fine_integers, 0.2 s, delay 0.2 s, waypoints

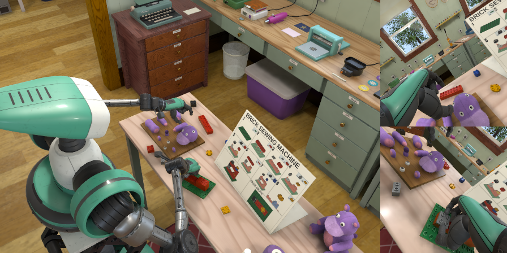R 416 29 21, -1 7 -100, 94 33 1, 15, tips 16 25 106, 17 67 107, 7 45 63, -10 43 56, -22 42 51. L 556 238 138, 38 -16 -91, -91 9 -39, 33, tips 15 -14 125, 15 -80 125, 7 -44 74, -10 -40 66, -22 -39 60. Base. Camera -124 -786 1254, 41 59 -69, 82 -58 -1
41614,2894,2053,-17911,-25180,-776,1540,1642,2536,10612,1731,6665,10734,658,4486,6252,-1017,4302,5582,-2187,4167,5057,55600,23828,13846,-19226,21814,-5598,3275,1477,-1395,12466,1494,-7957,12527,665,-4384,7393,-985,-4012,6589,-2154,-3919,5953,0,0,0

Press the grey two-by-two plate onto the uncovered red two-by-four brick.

41664,2870,2121,-18010,-25142,-723,105,1631,3603,10240,1949,5323,10189,656,4489,6243,-1016,4274,5571,-2160,4164,5068,55621,23823,13846,-19314,21773,-5588,3280,1497,-1368,12408,1513,-7983,12540,666,-4372,7328,-989,-4011,6593,-2121,-3883,5931,42,41,-4
